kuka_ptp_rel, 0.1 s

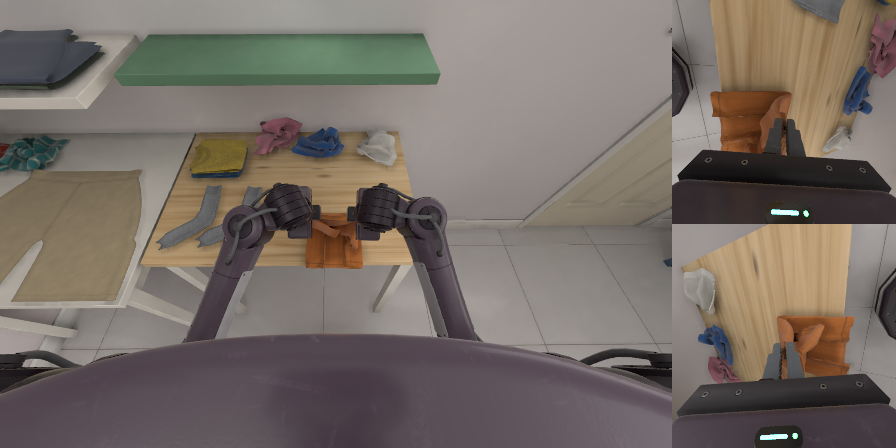R joints 5 2 -17 117 -62 -94 -10, 472 -67 148, 49 4 -87, -87 3 -49, 6. L joints 3 6 -20 119 -43 -92 -26, 476 74 148, 49 -4 -87, 87 2 49, 6. Torso joints 783. Base. Head 0 58. Camera 123 0 679, 53 0 -85, 0 -100 0

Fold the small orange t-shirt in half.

R: PTP_REL {A1 0.16, A2 3.66, A3 -2.51, A4 0.82, A5 0.37, A6 2.08, A7 3.52}
R: GRIP(7.2)
L: PTP_REL {A1 0.03, A2 3.48, A3 -2.37, A4 0.70, A5 0.75, A6 1.69, A7 3.10}
L: GRIP(7.1)
